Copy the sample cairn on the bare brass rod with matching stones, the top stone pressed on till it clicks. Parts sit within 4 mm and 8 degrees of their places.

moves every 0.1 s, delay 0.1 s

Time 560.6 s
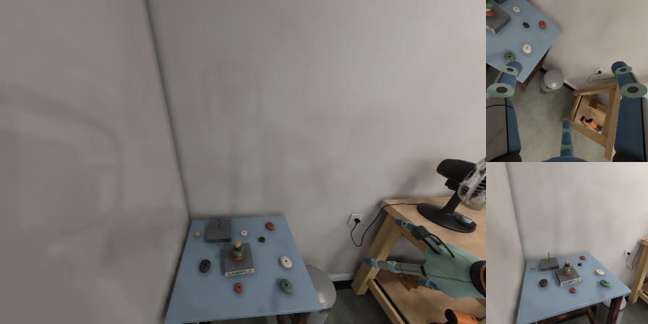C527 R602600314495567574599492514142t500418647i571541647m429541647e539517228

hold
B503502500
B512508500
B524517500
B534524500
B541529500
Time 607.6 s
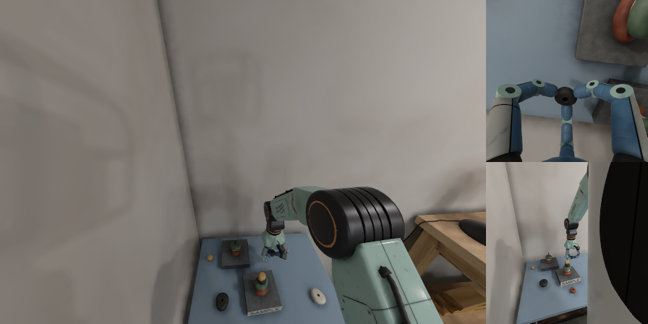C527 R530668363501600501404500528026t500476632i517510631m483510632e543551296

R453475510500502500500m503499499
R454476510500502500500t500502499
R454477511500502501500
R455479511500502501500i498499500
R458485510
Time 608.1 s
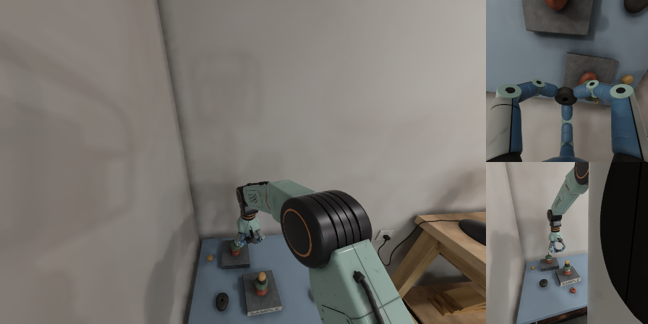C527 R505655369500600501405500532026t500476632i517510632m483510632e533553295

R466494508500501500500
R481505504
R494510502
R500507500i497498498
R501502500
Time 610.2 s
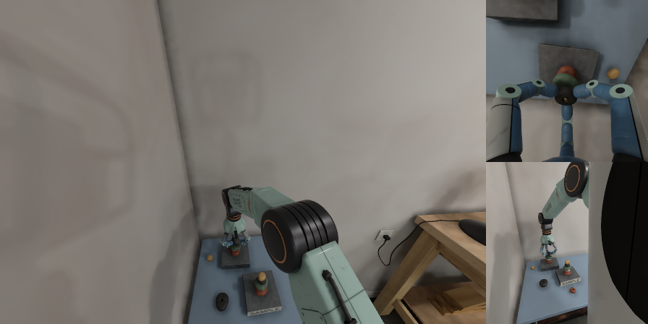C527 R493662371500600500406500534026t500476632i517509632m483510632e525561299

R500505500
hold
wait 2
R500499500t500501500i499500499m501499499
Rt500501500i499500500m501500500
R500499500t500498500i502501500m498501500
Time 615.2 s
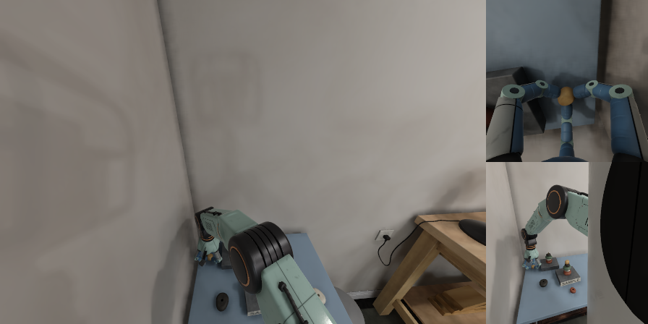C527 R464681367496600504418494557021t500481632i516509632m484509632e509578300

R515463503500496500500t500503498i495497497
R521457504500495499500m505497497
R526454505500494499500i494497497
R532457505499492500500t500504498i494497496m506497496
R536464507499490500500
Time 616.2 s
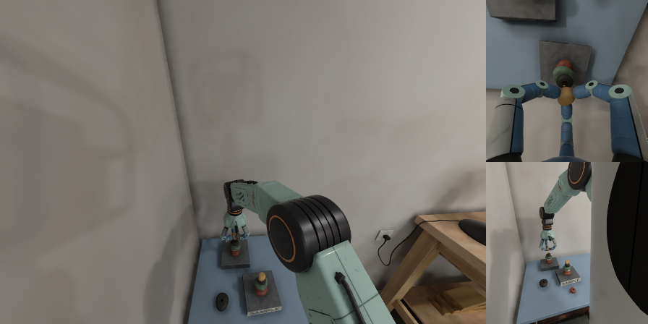C527 R492654372495600502406494534020t500481632i516509632m484508632e527556296

R501502501
hold
hold
R499503500
R498506500500500499500
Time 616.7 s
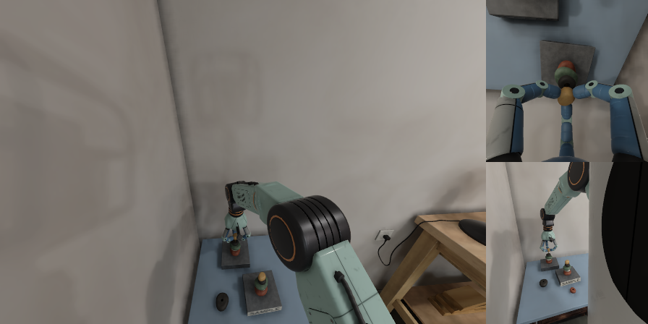C527 R493655372495600503406494534020t500481632i516509632m484508632e527557297

R499508500
R499507500
R500505500
R500504500
hold
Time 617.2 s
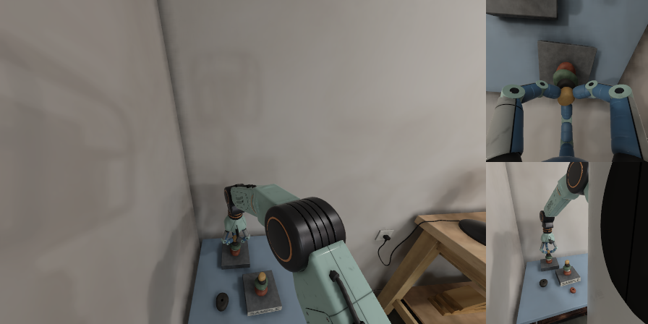C527 R493659372496600503406495534020t500481632i516509632m484508632e526559298

hold
hold
R500501500t500509495i489493493m512494492
R500502500t500515490i481489485m520489484
R500503500t500517488i478487481m523487480
R500504500
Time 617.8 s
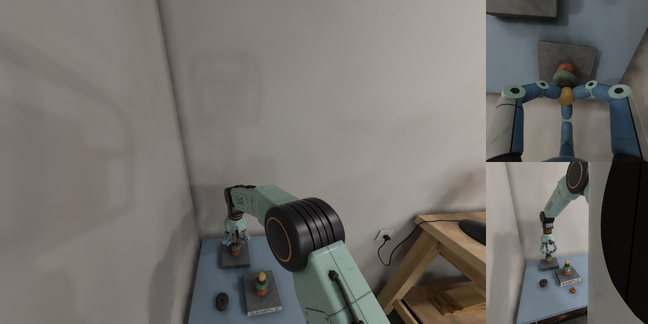C527 R493659372496600503406495534019t500482631i515509631m485508631e526559298

R500506500
R500508500
R500510501500500500500
R500512501
R500512501
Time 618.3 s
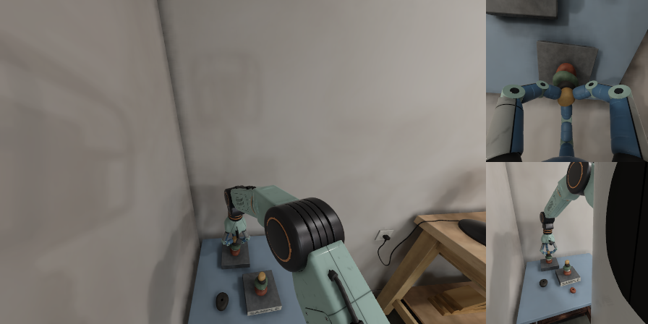C526 R493660373496600504406495534019t500482631i515509631m485508631e526559299

R500512501
R500512501
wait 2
R500510501
R500508501
R500505501
R500502501
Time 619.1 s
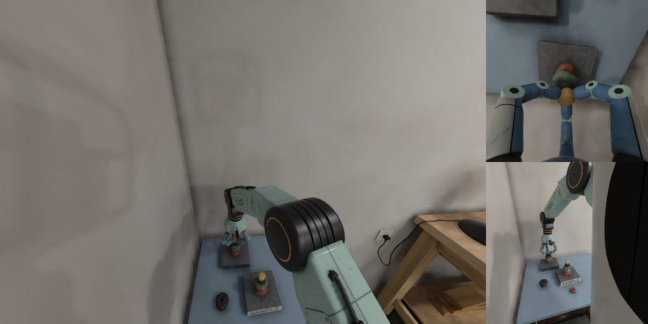C526 R493660372496600504406495534019t500482630i515509631m485508631e526559298

R500500501
R500498501
hold
R500498501i478487480
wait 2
Rt500509494i488493491m513493491
R500499501t500500501i499500500m501500500
Rt500498500i502501500m498501500
Rt500496500i503502500m496502500
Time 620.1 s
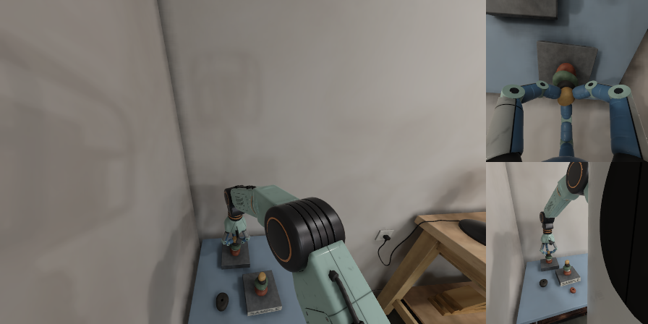C527 R493660372496600503406495534020t500481631i515509631m485508632e526559298

R500496500t500490500i509505500m490506500
R500490500t500483506i522512512m481512511
R501480498t500481512i517509512m485510512
R502471495t500486512i513507511m488508511
R504467490i504502504
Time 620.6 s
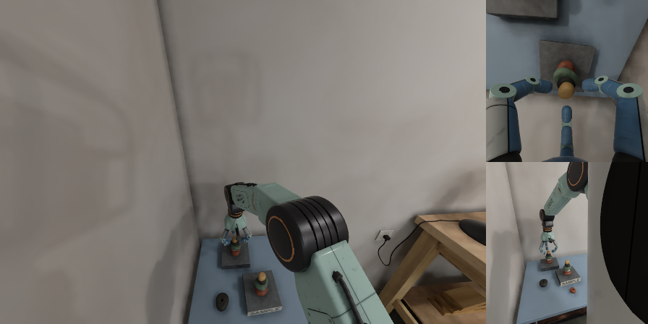C527 R493655372496600503406495534058t500464638i533519641m468518641e527557296

R506467485
R508470480
R508475478
R506483483
R504490489
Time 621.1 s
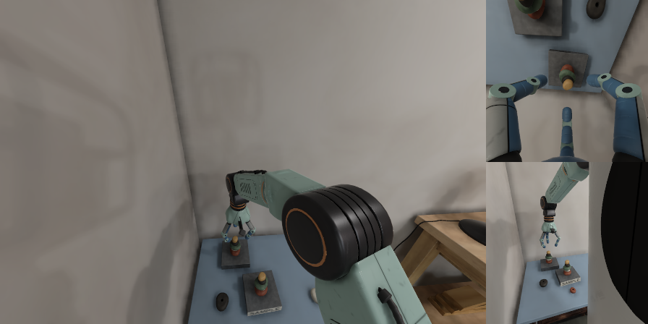C527 R496638363495600504406494534069t500457645i537521645m463521645e531544287

R502496495
hold
hold
hold
hold
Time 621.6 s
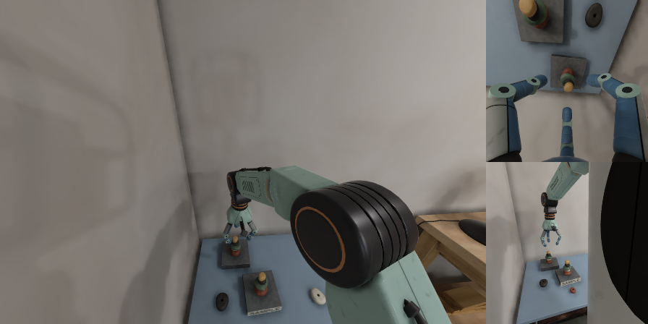C527 R497635360496600503406495534069t500457645i537521645m463521645e533541284

hold
hold
hold
hold
hold
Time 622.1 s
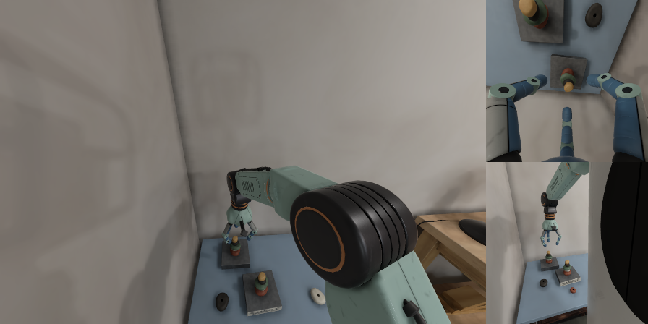C527 R497635360496600503406495534069t500457645i537521645m463521645e533541284

done
